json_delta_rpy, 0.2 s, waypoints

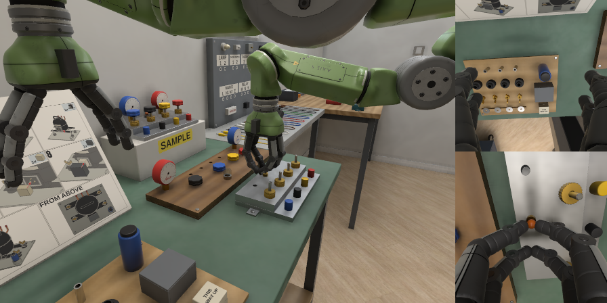R 451 -87 45, 0 0 -100, -100 0 0, 6, tips 19 -10 147, 18 12 147, -18 6 146, -18 -6 145. L 530 324 193, 0 0 -100, 0 -100 0, 126, tips 18 74 147, 18 -74 147, -18 -74 147, -18 74 147. Base. Camera 156 473 323, 55 -76 -35, -81 -59 0

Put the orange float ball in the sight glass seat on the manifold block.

{"right": {"position": {"x": -0.5, "y": 0.4, "z": -0.7}, "grip": 0.00, "thumb": {"thumb_x": 0.0, "thumb_y": 6.8, "thumb_z": -2.7}, "index": {"index_x": 2.0, "index_y": -10.0, "index_z": -4.0}, "middle": {"middle_x": 0.0, "middle_y": -5.7, "middle_z": -2.6}, "ring": {"ring_x": 0.0, "ring_y": 6.2, "ring_z": -2.8}}, "left": {"position": {"x": -0.5, "y": -0.3, "z": 0.3}, "rotation": {"roll": 0.0, "pitch": -0.1, "yaw": 0.0}}, "base": {"forward": 0.1, "left": 0.0, "turn_left": 0.0}}
